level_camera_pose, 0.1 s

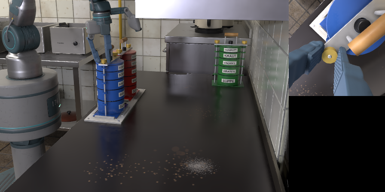R -143 268 1243, 7 100 3, 95 -7 31, 23. Base. Camera 505, 0 32 95, 100 0 0
R464567561507600503595493531023 B500500500

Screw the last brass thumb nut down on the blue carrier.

R464567559507600498597493477014
